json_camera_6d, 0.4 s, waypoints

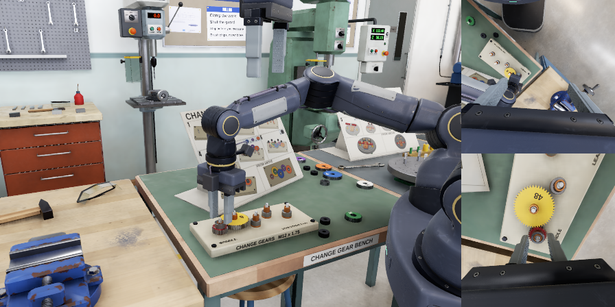R -23 146 837, -1 96 29, 76 19 -62, 34. L 60 -142 584, -1 96 29, -42 26 -87, 110. Base. Camera 449, 1 -96 -29
{"right": {"position": [-0.023, 0.146, 0.837], "rotation": [0.651, -0.211, 0.729, 0.759, 0.194, -0.621], "gripper": 0.034}, "left": {"position": [0.060, -0.142, 0.584], "rotation": [0.908, 0.126, -0.399, -0.418, 0.259, -0.871], "gripper": 0.110}, "base": [0.000, 0.000, 0.000]}

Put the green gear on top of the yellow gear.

{"right": {"position": [0.037, 0.112, 0.848], "rotation": [0.773, -0.176, 0.609, 0.634, 0.227, -0.740], "gripper": 0.060}, "left": {"position": [0.061, -0.142, 0.585], "rotation": [0.909, 0.126, -0.398, -0.417, 0.259, -0.871], "gripper": 0.110}, "base": [0.000, 0.000, 0.000]}
